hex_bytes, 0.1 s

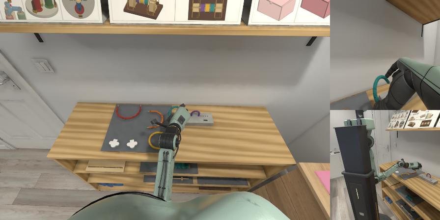R 59 658 547, -13 69 71, 71 -43 55, 55, tips 18 5 149, 19 104 150, 8 53 82, -14 49 73. Base. Head -40 49. Camera 788, 0 76 65, 100 0 0

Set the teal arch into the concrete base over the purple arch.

7538F77D1778858944A79800800800800800800800800800800800800800800800800800
